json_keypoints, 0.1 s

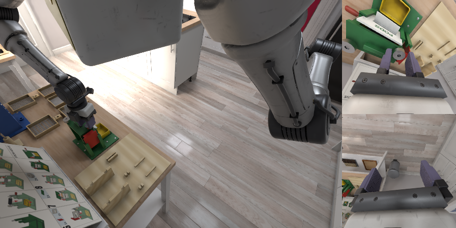R 575 -235 314, 3 7 -100, 52 -85 -5, 94. L -128 191 170, 0 -1 -100, 63 -78 0, 35. Base. Camera -111 -393 721, 41 56 -72, 82 -57 3
{"right": {"points": [571.4, -243.5, 433.3, 544.9, -186.6, 316.2, 604.3, -283.7, 311.1]}, "left": {"points": [-127.3, 191.8, 289.6, -110.4, 169.7, 169.6, -145.1, 212.6, 169.5]}, "base": [0.0, 0.0, 0.000]}

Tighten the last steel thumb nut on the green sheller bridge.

{"right": {"points": [572.1, -243.2, 433.4, 545.6, -186.3, 316.3, 605.1, -283.5, 311.2]}, "left": {"points": [-126.7, 190.6, 281.1, -117.9, 186.4, 161.1, -136.1, 195.1, 161.1]}}
